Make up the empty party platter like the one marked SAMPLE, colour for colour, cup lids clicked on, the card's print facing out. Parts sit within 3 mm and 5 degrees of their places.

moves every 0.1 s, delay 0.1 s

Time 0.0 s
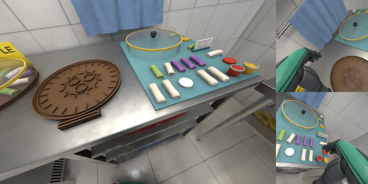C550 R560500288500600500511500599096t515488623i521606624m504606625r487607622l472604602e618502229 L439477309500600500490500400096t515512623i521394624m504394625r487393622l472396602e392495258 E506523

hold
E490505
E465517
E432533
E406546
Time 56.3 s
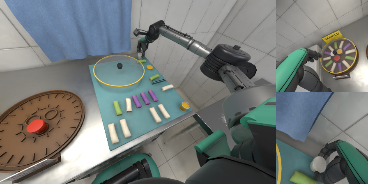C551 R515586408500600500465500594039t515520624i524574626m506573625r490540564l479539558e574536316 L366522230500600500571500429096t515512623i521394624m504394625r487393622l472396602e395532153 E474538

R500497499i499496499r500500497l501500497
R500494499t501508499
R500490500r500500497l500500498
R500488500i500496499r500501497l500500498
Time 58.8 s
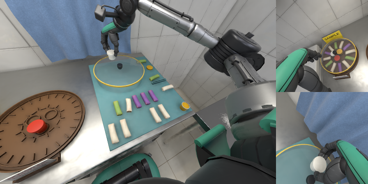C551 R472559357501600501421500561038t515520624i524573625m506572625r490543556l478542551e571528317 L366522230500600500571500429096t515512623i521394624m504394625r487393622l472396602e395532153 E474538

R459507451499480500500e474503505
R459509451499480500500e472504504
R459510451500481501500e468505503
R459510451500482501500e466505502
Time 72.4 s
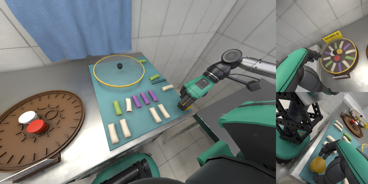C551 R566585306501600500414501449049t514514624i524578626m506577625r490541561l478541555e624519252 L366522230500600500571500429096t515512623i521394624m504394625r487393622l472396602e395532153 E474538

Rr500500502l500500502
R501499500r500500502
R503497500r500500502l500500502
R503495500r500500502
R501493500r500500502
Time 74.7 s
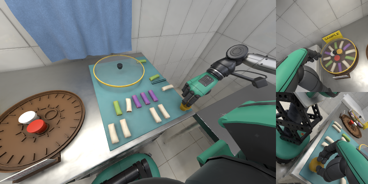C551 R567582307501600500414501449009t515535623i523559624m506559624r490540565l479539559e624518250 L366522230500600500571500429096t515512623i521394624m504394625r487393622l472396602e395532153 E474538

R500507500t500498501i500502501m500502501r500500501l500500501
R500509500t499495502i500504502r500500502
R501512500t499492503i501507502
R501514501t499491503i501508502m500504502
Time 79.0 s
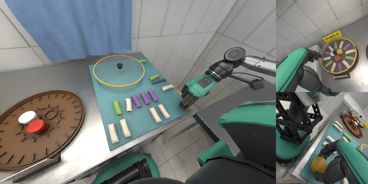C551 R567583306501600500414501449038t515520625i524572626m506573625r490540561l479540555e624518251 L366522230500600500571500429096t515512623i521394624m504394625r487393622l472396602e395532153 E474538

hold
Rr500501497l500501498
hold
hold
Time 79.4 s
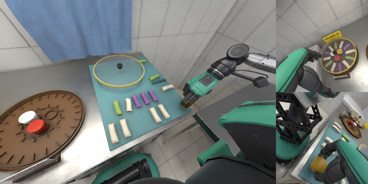C551 R567581306501600500414501449038t515520625i524572626m506573626r491541557l479540552e624518250 L366522230500600500571500429096t515512623i521394624m504394625r487393622l472396602e395532153 E474538

R498500500t500512497r499501499l500501499
R491497502500501500500
R482494505500502500500
R470490508500504500500r500502499
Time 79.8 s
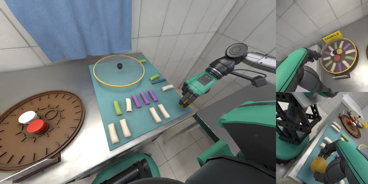C551 R564580307501600500413501450038t515520624i524572626m506573626r490542556l478541551e624518251 L366522230500600500571500429096t515512623i521394624m504394625r487393622l472396602e395532153 E474538

R459488510500505500500
R450486510500507500500
R444486510500510500500
R440487509501512500500
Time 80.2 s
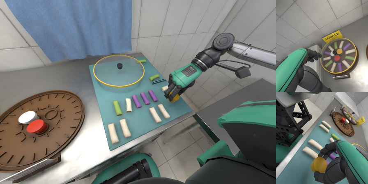C551 R545575311501600500409501458038t514520624i524572626m506573626r490543556l478541551e623521262 L366522230500600500571500429096t515512623i521394624m504394625r487393622l472396602e395532153 E474538

R439488507501513501500
R438489505500514501500
R438490503500514501500
R438491501501515500500
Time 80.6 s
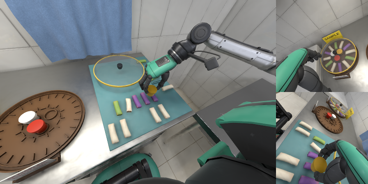C551 R519570314501600499403501476038t514520624i524572626m506573626r490543556l478541551e616529282 L366522230500600500571500429096t515512623i521394624m504394625r487393622l472396602e395532153 E474538

R438492498501516500500e461515546
R437494496501517501500e457510543
R437497494502517501500
R438501491501517501500
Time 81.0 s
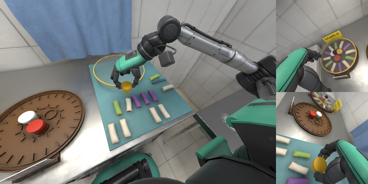C552 R492567313501600499400501500038t514520624i524572626m506573626r490543556l478541551e600536302 L366521230500600500571500429096t515512623i521394624m504394625r487393622l472396602e395532153 E474538

R438504489501516501500
R439507487501516501500
R439509485502515501500
R440511483502514500500e435501513
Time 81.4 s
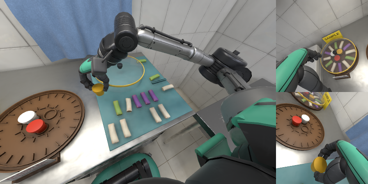C552 R465569308500600499403501523038t514520624i524572626m506573626r490543556l478541551e574539316 L366521230500600500571500429096t515512623i521394624m504394625r487393622l472396602e395532153 E474538

R441512481501514500500e434500506
R443513478501513501500e434501499
R445513477501511501500e436503493
R450511478501509501500e443502489
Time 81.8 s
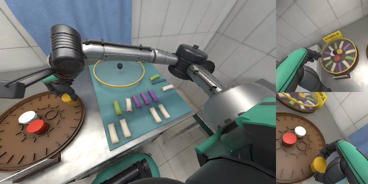C551 R440575299500600500409501541038t514520624i524572626m506573626r490543556l478541551e546540319 L366522230500600500571500429096t515512623i521394624m504394625r487393622l472396602e395532153 E474538

R458510481501507500500e453501487
R469508485501504500500
R480505490501503501500
R490503495t502512498i500493498m500494498
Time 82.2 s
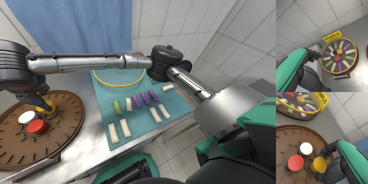C551 R424578291501600500412500548038t514520624i524572626m506573626r490543556l478541551e525541314 L366522230500600500571500429096t515512623i521394624m504394625r487393622l472396602e395532153 E474538

hold
hold
R501500501
hold
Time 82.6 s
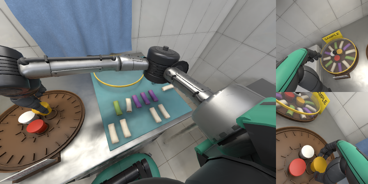C552 R422579291500600500413500549038t515520624i525572625m506572625r490543556l478541551e522541313 L366522230500600500571500429096t515512623i521394624m504394625r487393622l472396602e395532153 E474538

hold
hold
R501500500
hold
R500500500
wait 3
R500505499
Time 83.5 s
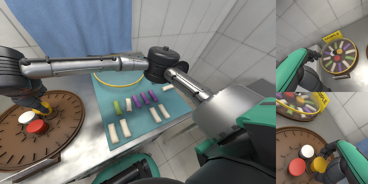C552 R422579291500600501413499549038t515520624i525572625m506572625r490543556l478541551e522541313 L366522230500600500571500429096t515512623i521394624m504394625r487393622l472396602e395532153 E474538

R500510499
R500512499
R500511500
R500509500
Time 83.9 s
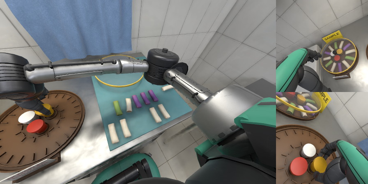C552 R422582291500600501413499549038t515520624i525572625m506572625r490543556l478541551e522543313 L366522230500600500571500429096t515512623i521394624m504394625r487393622l472396602e395532153 E474538

R500506500t500509499i499495499m500496499
R501504500t500503500i500498500m500499500
R501503500t500499500i500501500m500501500
Ri500502500
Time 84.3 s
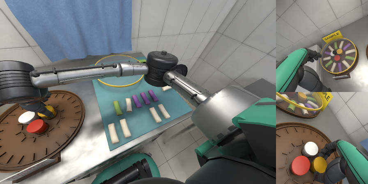C552 R422586291500600501413499549039t515519624i525572625m506572625r490543556l478541551e523545312 L366522230500600500571500429096t515512623i521394624m504394625r487393622l472396602e395532153 E474538

R500500499t500499500i500502500m500502500
Rt500498500i500502500m500503500
Ri500502500
R500499500i500503500m500502500r500499501l500500501
Rr500498504l500500503
Ri499501500r500499503l500499503
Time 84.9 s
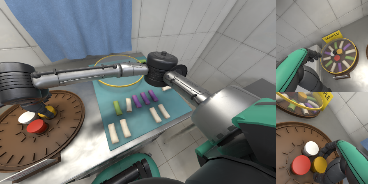C552 R422586290500600501413499549045t515516624i525576626m506577625r490543556l478541551e523545312 L366522230500600500571500429096t515512623i521394624m504394625r487393622l472396602e395532153 E474538

Rr500498506l501498505
R500495500r500499504l500499503
R500488500r500500504l500500503
R502483502r500500502l500500502
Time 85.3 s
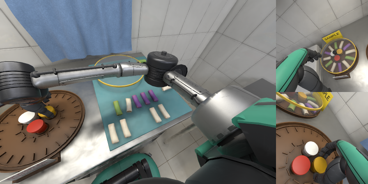C552 R422585291500600501413499549046t515516624i524577625m506577625r490541562l478540556e523545312 L366522230500600500571500429096t515512623i521394624m504394625r487393622l472396602e395532153 E474538

R506482506500500499500t500501500r500500502e504488504
R511486512500502499500r500500502
R517494519500504500500r500500502l501500501
R522501524500505500500
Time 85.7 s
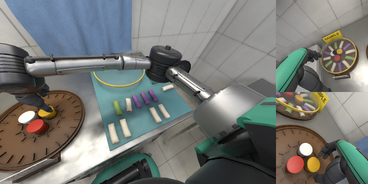C552 R425578294500600501414500551046t515516624i524577625m506577625r490541565l478540558e527541315 L366522230500600500571500429096t515512623i521394624m504394625r487393622l472396602e395532153 E474538

R523503526500505500500
R520502523500505500500l500499501
R515501517
R510500510500502500500
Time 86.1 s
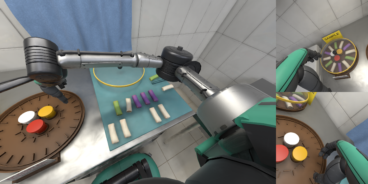C552 R433579303500600501418500557046t515516624i524577625m506577625r490541566l479539559e535542317 L366522230500600500571500429096t515512623i521394624m504394625r487393622l472396602e395532153 E474538

R504500504
R501500501
hold
hold
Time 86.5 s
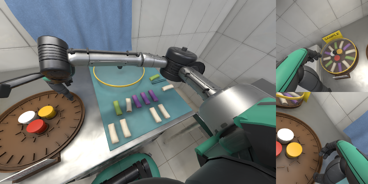C552 R436579306500600501419500558046t515516624i524577625m506577625r490541566l479539560e538542318 L366522230500600500571500429096t515512623i521394624m504394625r487393622l472396602e395532153 E474538

Rt500499500i500502500
Rt500493501i498509501m499490495
Rt500483501i495519501m499475480
Rt500476499i494522499m500469460
Rt500479498i494518497m500481462
Ri496510497m501492475
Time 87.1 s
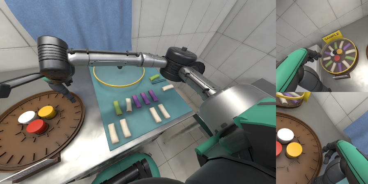C552 R436579306500600501419500558058t515500625i519596627m505551603r490541566l479539560e538542318 L366522230500600500571500429096t515512623i521394624m504394625r487393622l472396602e395532153 E474538

Rm501499489
Rm501499494
Rm500500496
hold
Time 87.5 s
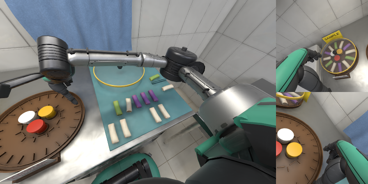C552 R436579306500600501419500558071t515488623i515604624m506544576r490541566l479539560e538542318 L366522230500600500571500429096t515512623i521394624m504394625r487393622l472396602e395532153 E474538

Rt500503501i500499500
R504498504t500510501i499494501
R509495510500501500500t500515501i499489500e511494503
R517491519500502500500t500513500i500492499
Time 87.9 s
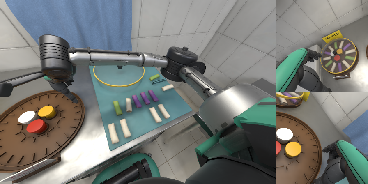C552 R437579307500600501419500558060t515495625i515596626m506544574r490541566l479539560e539542318 L366522230500600500571500429096t515512623i521394624m504394625r487393622l472396602e395532153 E474538

R525488529500504499500t500511500i500495499
R532486537499505500500t500512500i500493500
R537486542499507500500t500513500i500488500
R540489545500508500500t500511500e539493499
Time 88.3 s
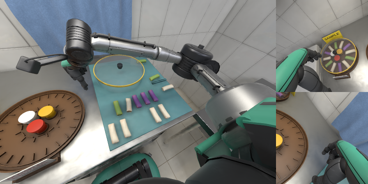C552 R451573323500600500424500564036t515513625i515584626m506544574r490541566l479539560e554540319 L366522230500600500571500429096t515512623i521394624m504394625r487393622l472396602e395532153 E474538

R541492546500509499500t500509500i500490500
R541495546500510499500t500498500i500498500
R541498546500511500500t500503499i500494499m500500499r500500499l500501499
R541499547500511500500t500501500i500496500m501500500r500499500l500501500
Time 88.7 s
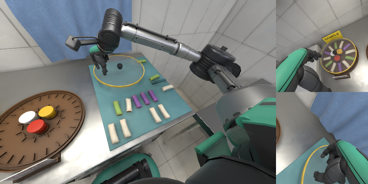C551 R466571341501600500432500574027t515518625i515576626m506544574r490541566l479539560e566538318 L366522230500600500571500429096t515512623i521394624m504394625r487393622l472396602e395532153 E474538

R541499547500511500500t500504500i500496500m500500501e526496493
R541500547501511499500i500497500m500500501e523495493
R541499546501511499500t501508499i501492499m500500498r500501498l501500498e519497493
R540500546500510500500t500501500i500498500m500500499r500501500l501499500e516498494
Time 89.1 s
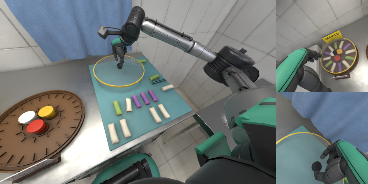C551 R484571361501600500445500584020t515522624i515571625m506544574r490540566l478540560e577537315 L366522230500600500571500429096t515512623i521394624m504394625r487393622l472396602e395532153 E474538

R540502547500510500500i500501500m500500501
R540507547500509500500m500500501r500500501
R540511545501508500500
R537516541501507500500t500499500
